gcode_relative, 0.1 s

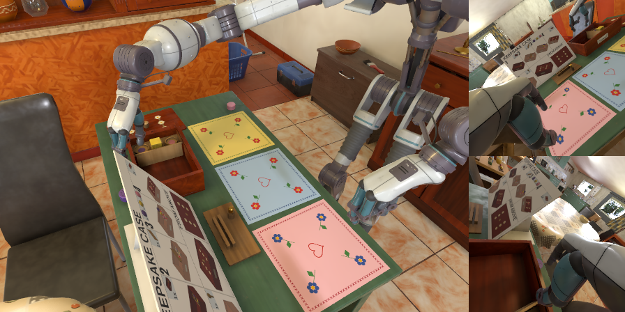R 833 -399 126, 3 -3 -100, 87 49 1, 39, tips 21 17 153, 21 99 155, 9 54 93. L 562 201 154, 0 -1 -100, -91 42 0, 32, tips 21 -22 153, 22 -95 155, 8 -55 93. Base. Camera 1063 295 695, -50 -55 -67, -74 68 0

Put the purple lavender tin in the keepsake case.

T1 G91 G1 X16.1 Y9.2 Z-6.5 A-0.6 B0.0 C7.2 S39.2
T2 G91 G1 X0.0 Y0.0 Z0.0 A0.0 B0.0 C0.0 S32.7
